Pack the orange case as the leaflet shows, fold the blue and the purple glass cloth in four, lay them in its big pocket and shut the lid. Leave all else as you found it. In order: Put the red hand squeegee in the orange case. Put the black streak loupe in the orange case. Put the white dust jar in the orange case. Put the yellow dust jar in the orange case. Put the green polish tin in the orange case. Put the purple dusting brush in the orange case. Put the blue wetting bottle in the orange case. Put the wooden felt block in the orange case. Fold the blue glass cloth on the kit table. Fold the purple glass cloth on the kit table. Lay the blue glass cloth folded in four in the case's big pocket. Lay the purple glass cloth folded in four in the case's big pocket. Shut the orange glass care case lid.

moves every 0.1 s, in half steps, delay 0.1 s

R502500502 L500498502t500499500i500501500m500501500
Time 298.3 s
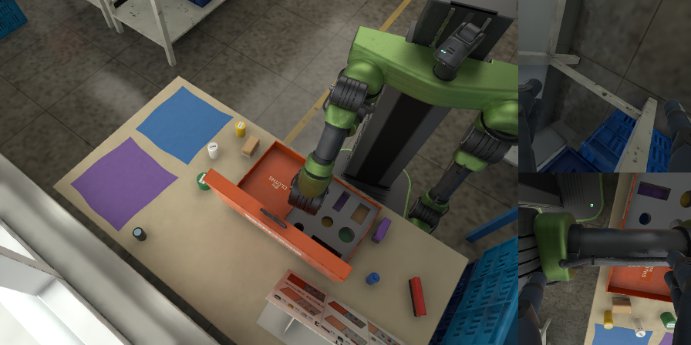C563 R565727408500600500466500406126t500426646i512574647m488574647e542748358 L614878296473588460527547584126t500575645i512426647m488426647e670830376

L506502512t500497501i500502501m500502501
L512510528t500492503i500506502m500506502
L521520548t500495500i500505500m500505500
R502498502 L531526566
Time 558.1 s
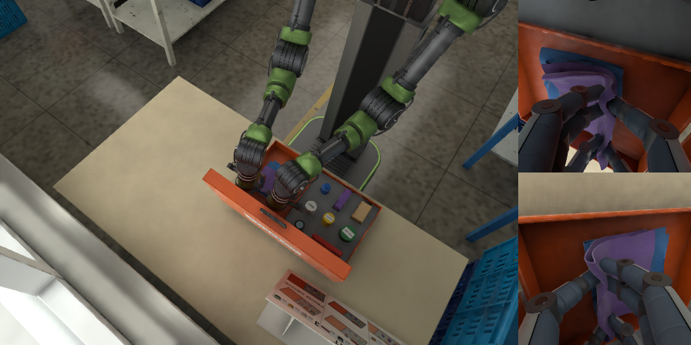C563 R504779380525593529551462577000t500489645i512503646m488502647e529709458 L522779367506591541449538423000t500509646i512492646m488495648e595711412

Rt500490501i500516501m500517500 Lt500512499i500488500m500486499
Rt500488502i500517501m500517500 Lt500514501i500487501m500485500
Rt500492501i500510501m500511500 Lt500509501i500492501m500490500
Rt500497500i500504500m500504500 Lm500496500
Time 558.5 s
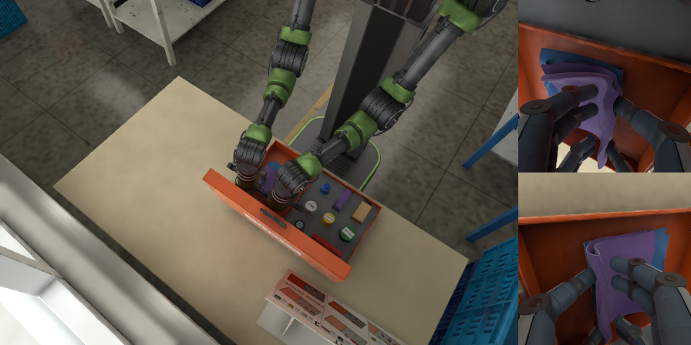C563 R503779380525593529551463577018t500482645i512516646m488516647e529709458 L522779367506591541449538423018t500518645i512483646m488484646e595712412

hold
Lt500499500i500501500
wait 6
R498496498494500502500 L498496498494500504500
R494494494490502506500 L496492494490502506500
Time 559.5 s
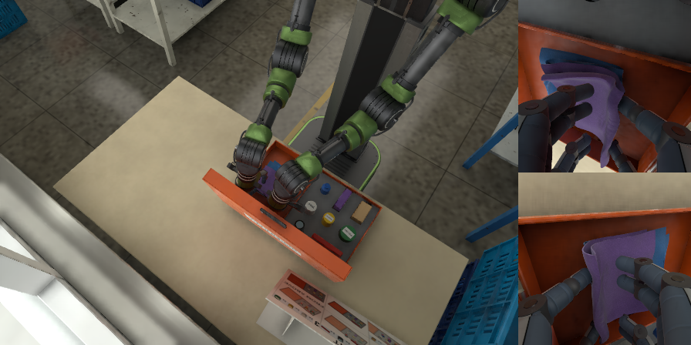C563 R503779380525593528551463577025t500479645i512520647m488520647e529709458 L522779367506591541449538423024t500521645i512480646m488480646e595712412

R490492490484502510500 L492490490484502510500
R490488488480502514500 L490486486480502512500
R492472490478502516500 L490474488478502514500
R496458494478504516500 L492458490478504516500t500501500i500499500
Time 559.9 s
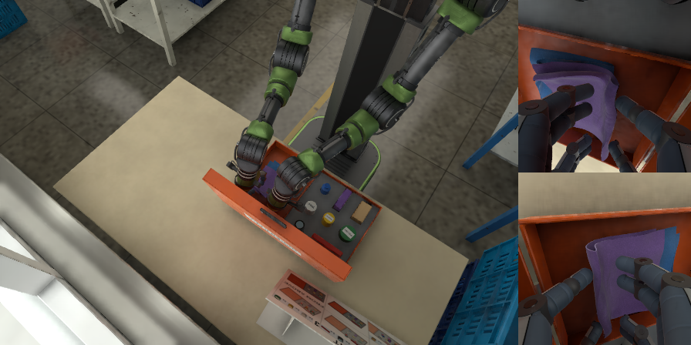C563 R502778377520596520554472580025t500479645i512520647m488520647e530711461 L520777365501595533446528420024t500521645i512480646m488480646e597713414

R504444506480504514500 L502446502480504514500
R514440518484504512500t500499500i500501500m500501500 L514440516484504514500t500502500i500498500m500499500
R524438530486504510500 L524438528486504512500
R531438538486504510500t500498500i500502500m500502500 L529438536486504510500t500502500i500498500m500498500
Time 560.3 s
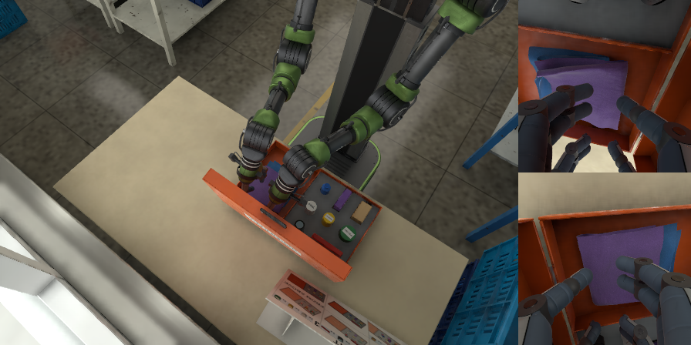C563 R502770378513599509557485581025t500478645i512521647m488521647e533716468 L520769365494597522443515419026t500522645i512479646m488479646e602717418

R535442545488502508500 L533442541488502508500
R537448547490502508500t500498500i500502500m500502500 L535446545490502506500t500502500i500498500m500498500
R539454551492502506500 L537454549492502506500m500498500
R541460553494502504500t500498500i500502500m500502500 L539458553494502504500t500502500i500498500m500498500
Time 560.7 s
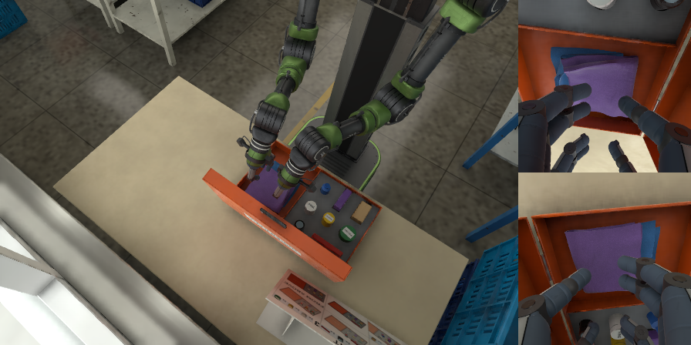C563 R507761384508600502559494581029t500476646i512523647m488522647e538721477 L525760371490598516441507419029t500524645i512477646m488478646e609721425

R543462555496502504500t500498500i500502500m500502500 L543462555496502504500m500498500
R543462555496502504500t500498500i500502500m500502500 L543462555496502504500t500502500i500498500m500498500
R541464553 L541466553496502504500
R537468551496502502500t500498500i500502500m500502500 L537468549i500498500m500498500
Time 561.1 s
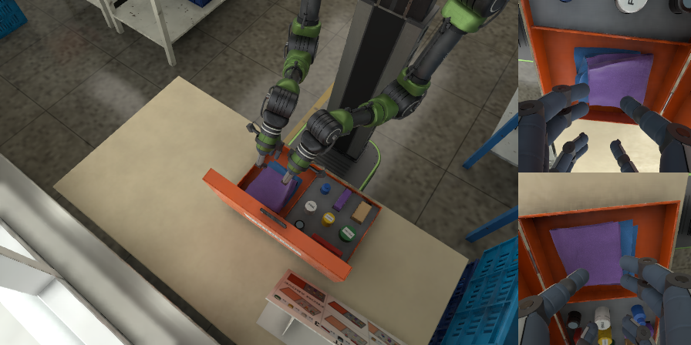C563 R514755393506600499560498580033t500474646i512525647m488525647e542724486 L532754379488598513441503420033t500526645i512475647m488475646e617725431

R533472543t500499500 L533472543496502502500t500501500m500499500
R527478534498500502500i500501500 L527476534
R518484522498500502500
R510492514 L510492512
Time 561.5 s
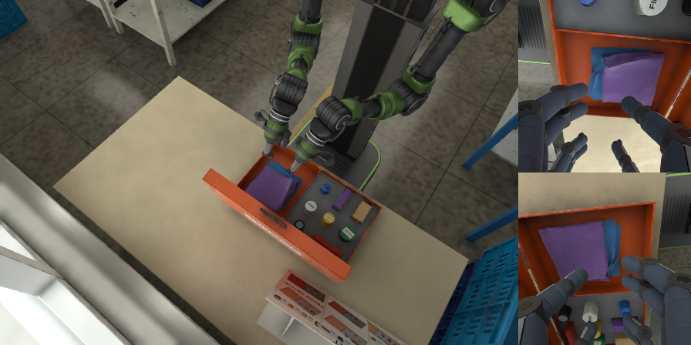C563 R519750399504600497560500580036t500473646i512526647m488526647e544726493 L537750386486599511440500420036t500527645i512474647m488474647e623726436

hold
hold
hold
R490494520500502500500t500499500
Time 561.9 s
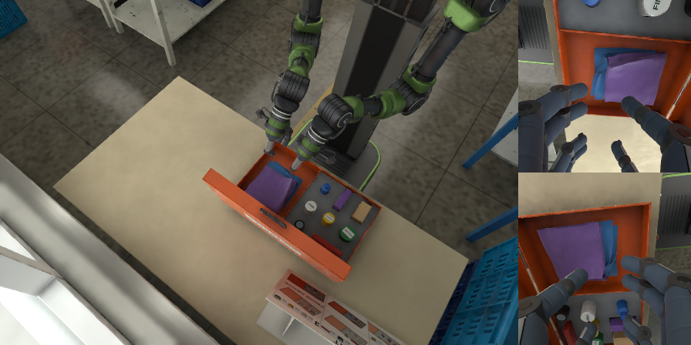C563 R520750400504600497560500580036t500473646i512526647m488526647e545726495 L537749387487599511440500420036t500527645i512474647m488474647e624726437

R475488540500506500500i500501500m500501500 L500500502t500503500i500497500m500496500
R457482567502510502500 L494508502494500502500
R443478587502514502500t500498500i500502500m500502500 L484520502488500502500t500504500i500496500m500496500
R436476601502516502500 L476530502482500502500t500506500i500494500m500494500
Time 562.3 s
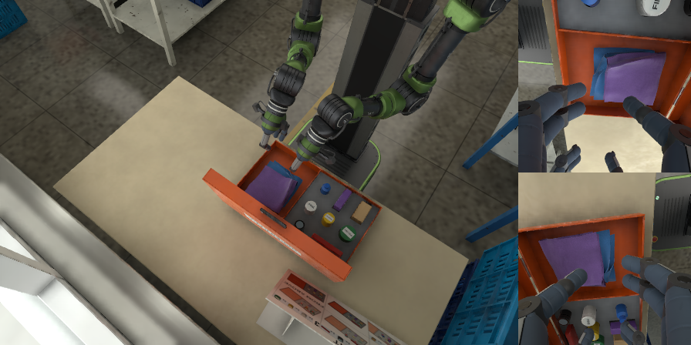C563 R515748406504600497563500578037t500472646i512527647m488527647e545727498 L537750386486599509440499420041t500529646i512472647m488471647e624726437

R434478611502518502500t500499500 L470538502478500502500t500504500i500496500m500497500
R438484617504520502500 L468542501476502502500t500509500i500491500m500491500
R440490619504520504500 L466546499476502502500t500504500i500496500m500496500
R446496619504520504500 L466546499476502504500t500510500i500489500m500489500
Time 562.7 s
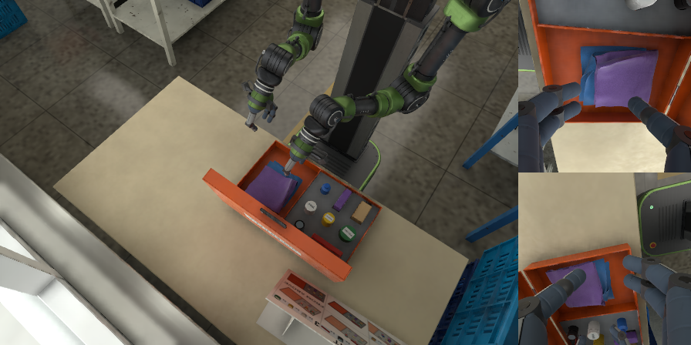C563 R505745424503600497570500571040t500471646i512528647m488528647e547728507 L532756386486599498439490421054t500536646i512465647m488465647e625727439

R450498613504518504500 L466546499476502504500t500503500i500497500m500497500
R460498597504516504500 L468548499476500504500t500510500i500489500m500489500
R469498576504514502500 L472548500480500502500t500508500
R481498548 L480550500484500502500
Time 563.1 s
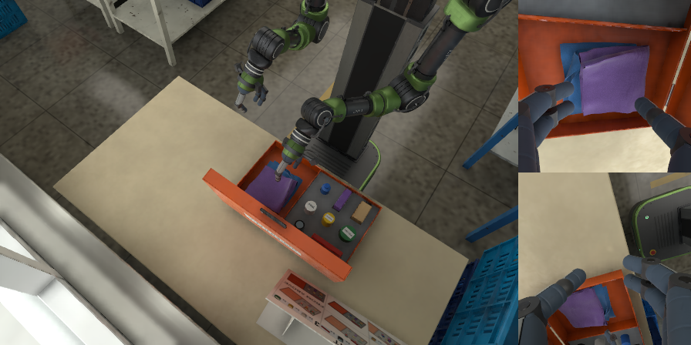C563 R497745441501600499577500564040t500471646i512528647m488528647e552727517 L526764386484598485439479423070t500544646i512457647m488457647e625727440

L488550500
L496546500
L500540502
L502526502
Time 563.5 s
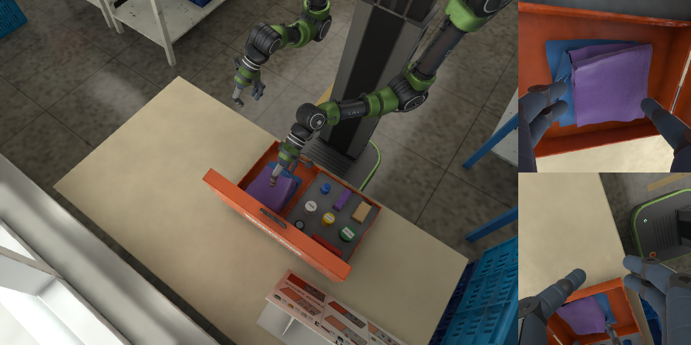C563 R495745445501600500579500562040t500471646i512528647m488528647e554727519 L524772385484597480439475425079t500549646i512452647m488452647e625727440

L502514502
hold
hold
hold
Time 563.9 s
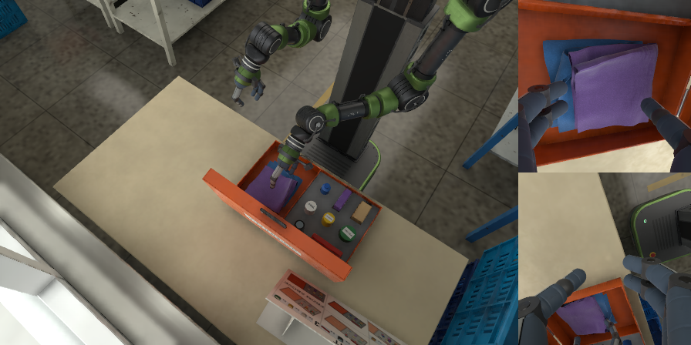C563 R495745445500600500579500562040t500471646i512528647m488528647e554727519 L524775385484597480439474425079t500549646i512452647m488452647e625727440

L504506498
L504514498
L506522496
L506524498
L506524500
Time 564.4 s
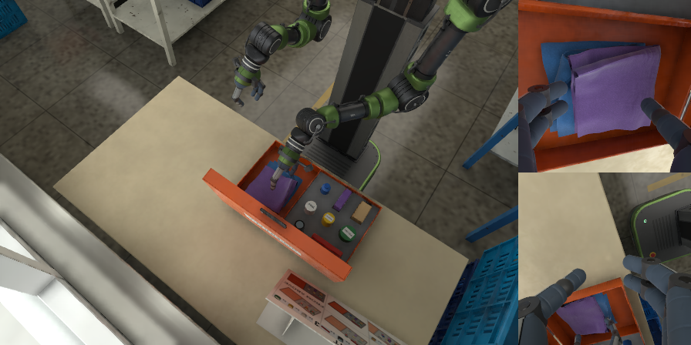C563 R495745445500600500579500562040t500471646i512528647m488528647e554727519 L525777385484597480439474425079t500549646i512452647m488452647e625727440

L508520502
L512516506
L518508508
L522502512
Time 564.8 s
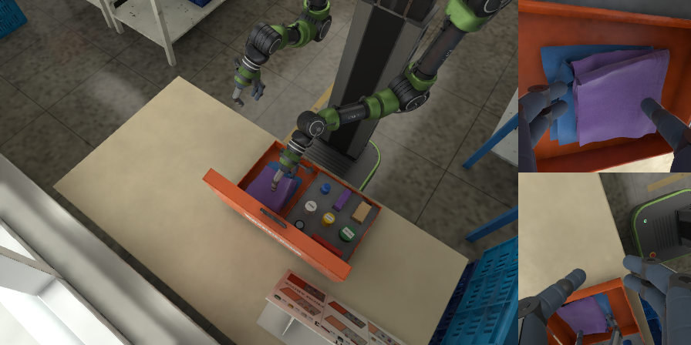C563 R495745445501600500579500562040t500471646i512528647m488528647e554727519 L526780385484597480439474425079t500549646i512452647m488452647e626727440

L524500512
L526500514
L526500514
L524498514
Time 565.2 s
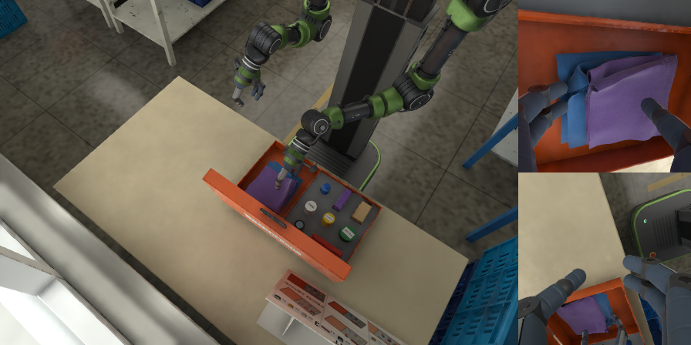C563 R495745445501600500579500562040t500471646i512528647m488528647e554727519 L529781387484597480439474425080t500549646i512452647m488452647e629727442

L524498512
L518492510
L514486508
L510478506
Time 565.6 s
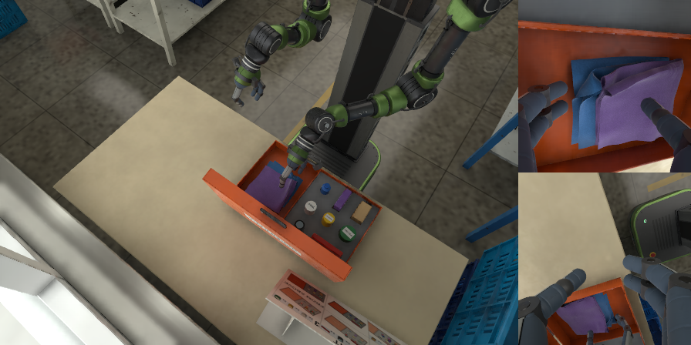C563 R495745445500600500579500562040t500471646i512528647m488528647e554727519 L533780389484597480439474425080t500549646i512452647m488452647e633728443

L506474504
L504472502
L504472502
L504472502
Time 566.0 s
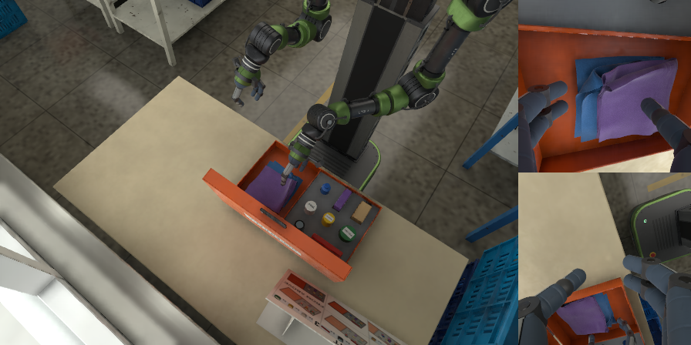C563 R495745445500600500579500562040t500471646i512528647m488528647e554727519 L533776389484597480439474425080t500549646i512452647m488452647e634728444

L504472502
L504472502
L504474502
L504480502
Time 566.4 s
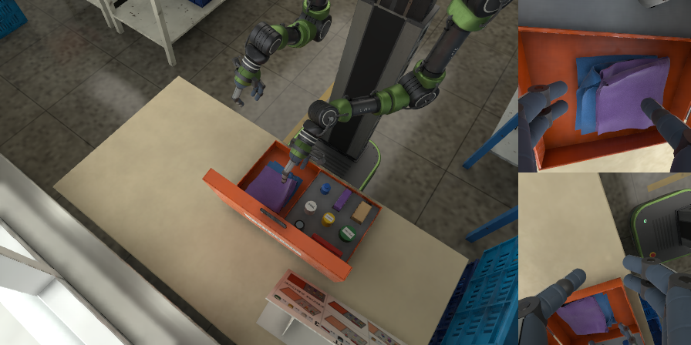C563 R495745445500600500579500562040t500471646i512528647m488528647e554727519 L534772390484597480439474425080t500549646i512452647m488452647e635728444

hold
hold
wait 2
L492502502498504502500
L482504502496508502500
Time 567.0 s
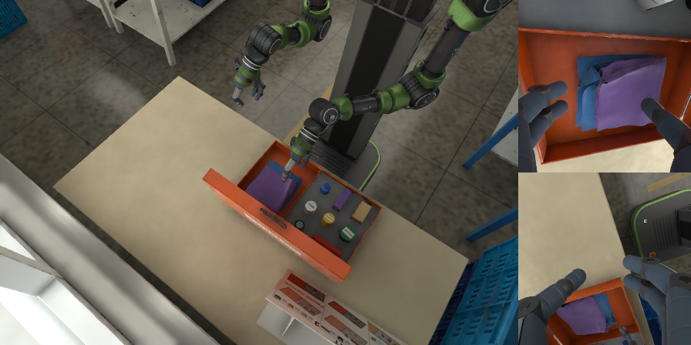C563 R495745445500600500579500562040t500471646i512528647m488528647e554727519 L534770390484597480439474425080t500549646i512452647m488452647e635728444

L474504504496510504500
L470504504496512504500
L470506504496512504500
L470506504496512504500
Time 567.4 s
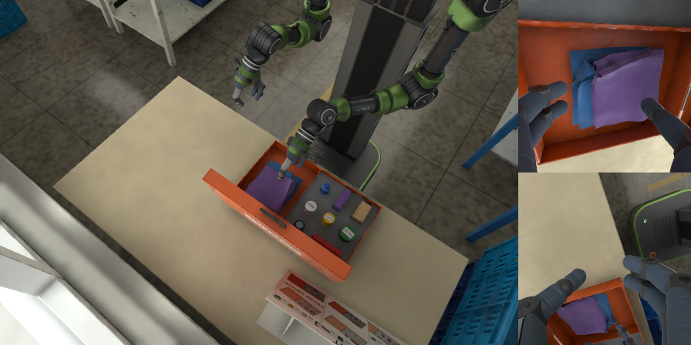C563 R495745445500600500579500562040t500471646i512528647m488528647e554727519 L530771390481596479436472428080t500549646i512452647m488452647e633728443

L470506504496512506500
L470506504496512506500
L470506504496512506500
L470508504496512504500
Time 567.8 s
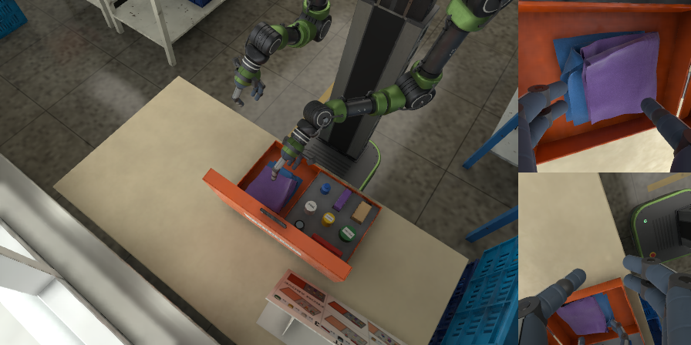C563 R495745445500600500579500562040t500471646i512528647m488528647e554727519 L525772390478595478432469433080t500549646i512452647m488452647e631727443

L478514504496510504500
L484522502
L492528500
L496532498
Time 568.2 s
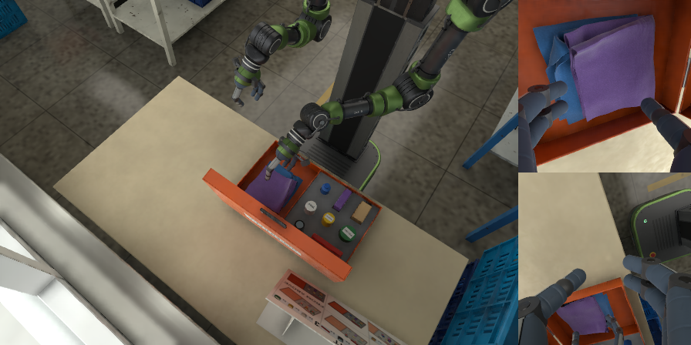C563 R495745445500600500579500562040t500471646i512528647m488528647e554727519 L521774391475594478429466438080t500549646i512452647m488452647e629727442

L502528496
L510524492
L518514488
L526506484
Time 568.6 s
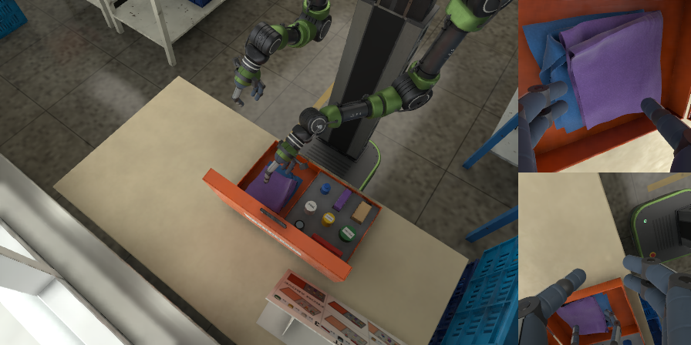C563 R495745445500600500579500562040t500471646i512528647m488528647e554727519 L521779390474594478429466438080t500549646i512452647m488452647e629727442

L528500480
L532498481
L534498485
L536498491
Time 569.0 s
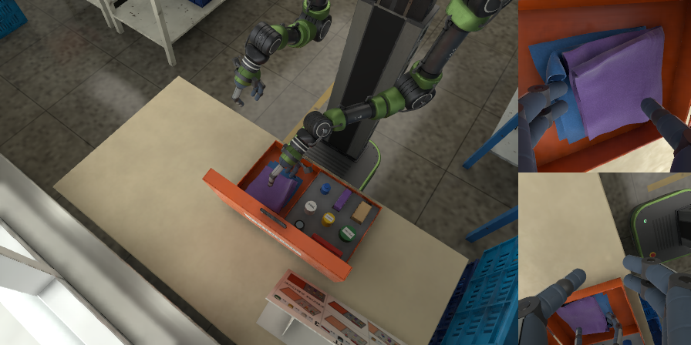C563 R495745445500600500579500562040t500471646i512528647m488528647e554727519 L525780387474594478429466438080t500549646i512452647m488452647e632727443

L536498497
L538498503
L538496503
L538494503
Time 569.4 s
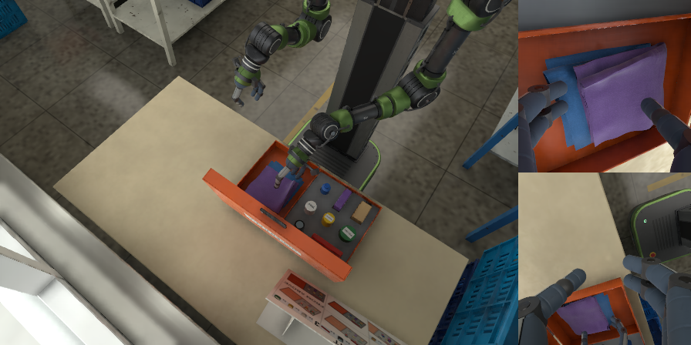C563 R495745445501600500579500562040t500471646i512528647m488528647e554727519 L530780386474594478429466438080t500549646i512452647m488452647e636728444

L530488504
L522480506
L514472508
L508466508
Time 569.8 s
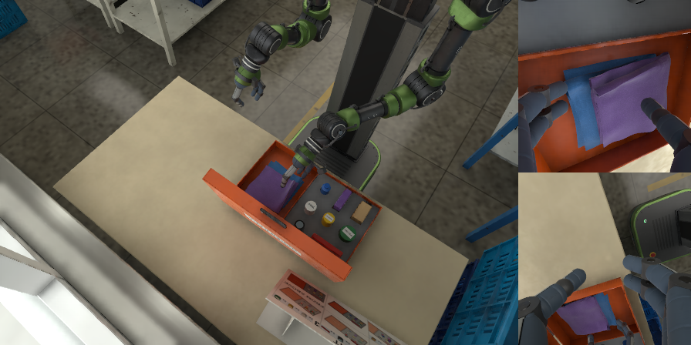C563 R495745445500600500579500562040t500471646i512528647m488528647e554727519 L535778386474594478429466438080t500549646i512452647m488452647e640728446

L506466510
L506464510
L506464508
L504464508
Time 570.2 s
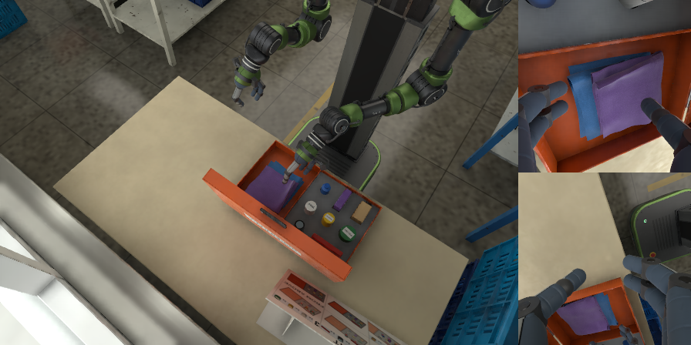C563 R495745445500600500579500562040t500471646i512528647m488528647e554727519 L536773388474594478429466438080t500549646i512452647m488452647e642727447

L504474506
hold
L502494502
hold
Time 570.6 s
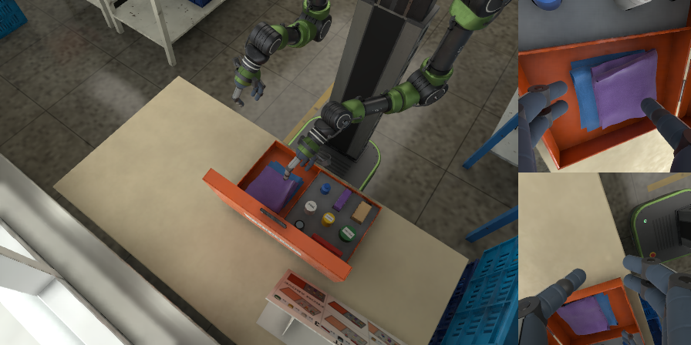C563 R495745445500600500579500562040t500471646i512528647m488528647e554727519 L537769388474594478429466438080t500549646i512452647m488452647e642727447

hold
L500482494502498498500t500498500i500502500m500502500
L498462486502496496500t500493500i500505500m500505500
L496440476504494494500t500497500i500502500m500502500
L495424468506494494500t500490500i500508500m500508500
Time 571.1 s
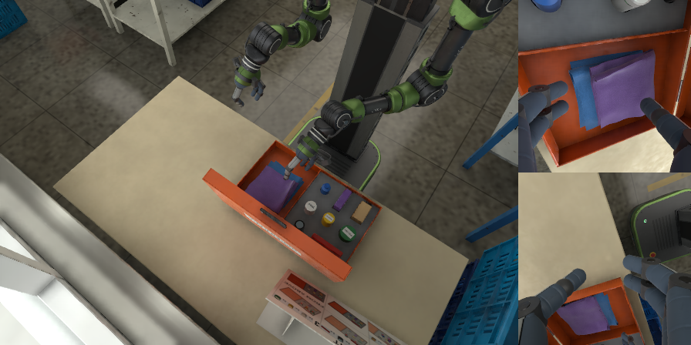C563 R495745445500600500579500562040t500471646i512528647m488528647e554727519 L536767388475594478429467437076t500547646i512454647m488454647e641727447

L493406462508492492500t500498500i500502500m500502500
L491392456510490490500t500492499i500506500m500507500
L491382452510488490500t500499500i500503500m500503500
L489378448510488490500t500495500i500504500m500504500
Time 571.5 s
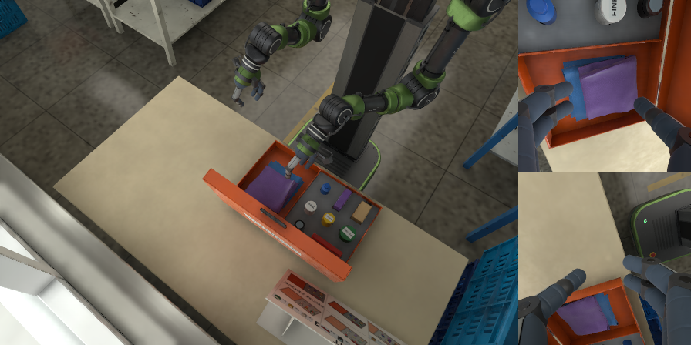C563 R495745445500600500579500562040t500471646i512528647m488528647e554727519 L535753382480596481431472433065t500541646i512458647m488459647e633728443

L487376444510488490500t500498500i500503500m500503500
L483378440510490488500t500495500i500503500m500503500
L479382434510490490500t500489498i500509499m500509499
L475388430510490490500t500496500i500505500m500505500
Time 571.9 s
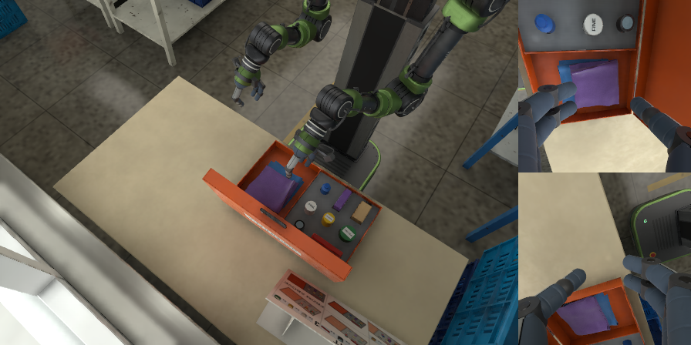C563 R495745445500600500579500562040t500471646i512528647m488528647e554727519 L533734373486598485434480427057t500536645i512462647m488463647e617725433

L469392424508492492500i500505500m500505500
L465394421508492492500t500497500i500503500m500503500
L463398417508494494500t500499500i500503500m500503500
L461402415506494494500t500495499i500503499m500503499
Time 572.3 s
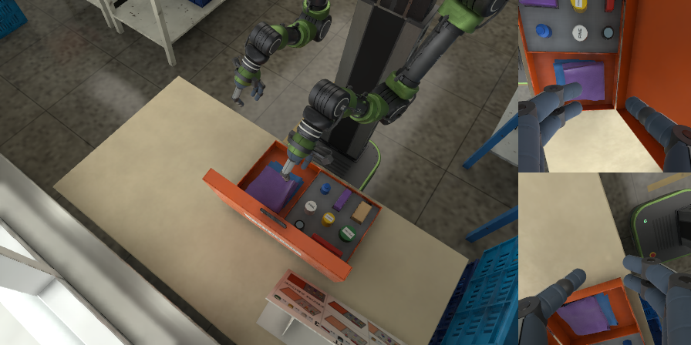C563 R495745445500600500579500562040t500471646i512528647m488528647e554727519 L528717361492599490437487424046t500531645i512468647m488469646e600717419

L457416411506494494500t500489497i500509498m500509498
L453432407506494494500t500500501i500501500m500501500
L451456405506496496500t500496500i500505500m500504500
L449478405504496498500t500503502i500500501m500500501
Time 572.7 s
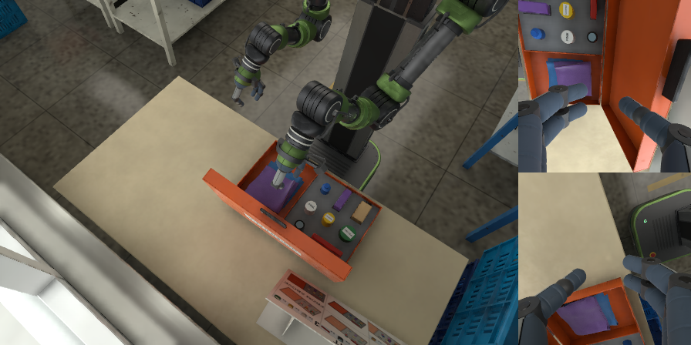C563 R495745445500600500579500562040t500471646i512528647m488528647e554727519 L521703347496600494439493421032t500523644i512474645m488475645e587703406

L453494411502498498500t500498500i500501500
L457504421502498498500t500502501i500500501
L465506435
R502500502 L471506452
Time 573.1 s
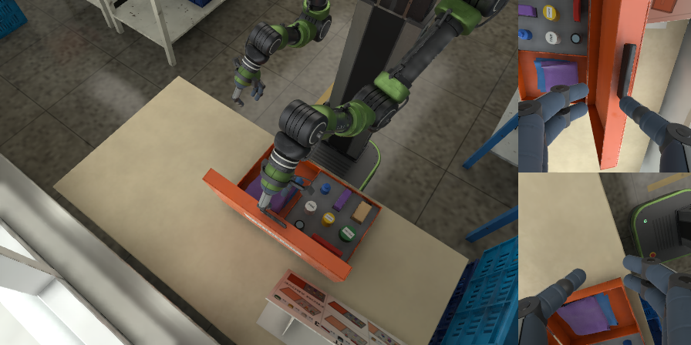C563 R495745445500600500579500562040t500471646i512528647m488528647e554727519 L513701333498600497440496420033t500525645i512474646m488474646e580692396

L482504470
hold
hold
hold
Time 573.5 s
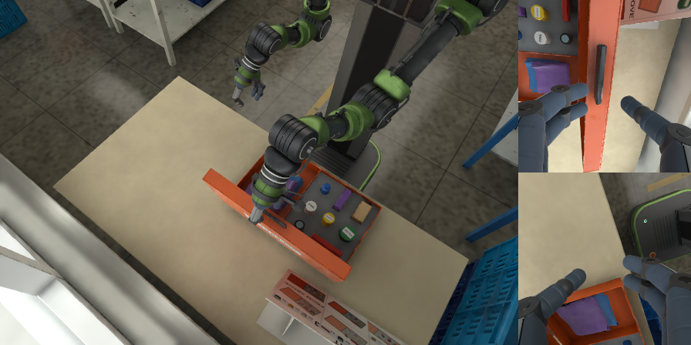C563 R495745445500600500579500562040t500471646i512528647m488528647e554727519 L509702326498600497441497420035t500526646i512474647m488475646e578686393

hold
L504512504t500498500i500502500m500502501
L506522508t500496499i500504499m500502500
L508534510t500496500i500504500m500503500
